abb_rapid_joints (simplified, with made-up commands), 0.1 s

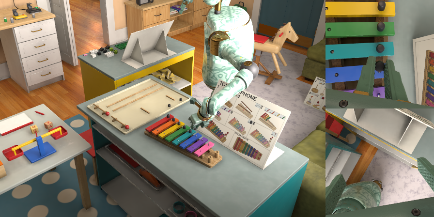R joints 58 127 -19 137 -84 85 -175, 327 -363 382, 41 -2 -91, -2 -100 1, 110. L joints 98 119 -105 78 -83 94 -134, 212 669 113, 29 -41 -86, -83 -56 -1, 15. Torso joints 285. Base. Camera 258 2058 1127, 7 -83 -55, -100 -8 0
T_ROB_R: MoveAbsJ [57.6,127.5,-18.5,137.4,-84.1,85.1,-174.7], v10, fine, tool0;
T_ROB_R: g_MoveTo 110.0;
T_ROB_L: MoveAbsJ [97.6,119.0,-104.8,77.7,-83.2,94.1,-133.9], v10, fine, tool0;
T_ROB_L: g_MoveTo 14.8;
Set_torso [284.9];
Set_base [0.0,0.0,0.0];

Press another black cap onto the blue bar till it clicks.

T_ROB_R: MoveAbsJ [57.7,127.5,-18.7,137.4,-84.1,85.1,-174.7], v10, fine, tool0;
T_ROB_L: MoveAbsJ [96.8,118.4,-106.3,72.4,-82.2,95.8,-139.0], v300, fine, tool0;
T_ROB_L: g_MoveTo 0.4;
Set_base [-0.1,0.0,0.0];
